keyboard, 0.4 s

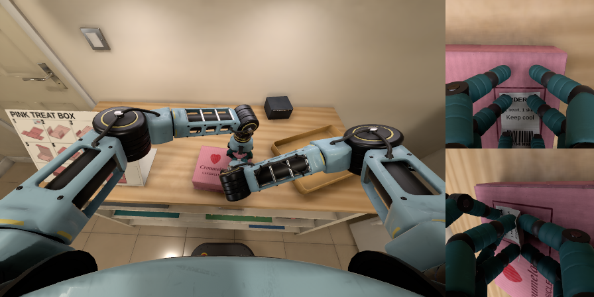R 61 536 285, 14 79 60, -17 61 -77, 0, tips 19 -10 129, 19 6 129, -19 8 129, -19 -7 129. L 69 544 356, 2 100 10, 99 0 -15, 18, tips 19 17 131, 19 -17 131, -19 -16 131, -19 16 131. Base. Head 0 54. Camera 617, 0 81 58, 100 0 0

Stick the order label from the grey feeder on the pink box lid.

R> a3 r2 s14 z5 thumb 0 -1 0 index 0 2 0 middle 0 3 0 ring 0 -2 0
